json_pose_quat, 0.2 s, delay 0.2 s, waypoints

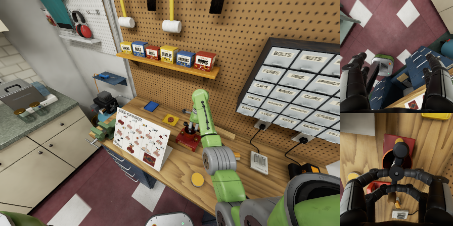R 576 -213 188, -1 0 -100, 89 -46 -1, 22, tips 20 -18 130, 18 20 130, -18 5 129, -18 -5 129. L 180 668 257, 0 0 -100, 99 15 0, 126, tips 18 74 147, 18 -74 147, -18 -74 147, -18 74 147. Base. Head -6 44. Camera 114 -7 798, 71 -7 -70, -10 -99 0
{"right": {"position": [0.576, -0.213, 0.188], "rotation": [0.002, -0.854, -0.521, 0.002], "gripper": 0.022, "thumb": [0.020, -0.018, 0.130], "index": [0.018, 0.020, 0.130], "middle": [-0.018, 0.005, 0.129], "ring": [-0.018, -0.005, 0.129]}, "left": {"position": [0.180, 0.668, 0.257], "rotation": [0.000, 0.650, 0.760, 0.000], "gripper": 0.126, "thumb": [0.018, 0.074, 0.147], "index": [0.018, -0.074, 0.147], "middle": [-0.018, -0.074, 0.147], "ring": [-0.018, 0.074, 0.147]}, "base": [0.000, 0.000, 0.000], "head": [-0.100, 0.776]}

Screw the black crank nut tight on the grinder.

{"right": {"position": [0.573, -0.210, 0.188], "rotation": [0.001, -0.919, -0.395, 0.000], "gripper": 0.008, "thumb": [0.018, -0.004, 0.122], "index": [0.018, -0.003, 0.116], "middle": [-0.018, -0.014, 0.115], "ring": [-0.018, 0.016, 0.114]}, "left": {"position": [0.179, 0.667, 0.257]}}
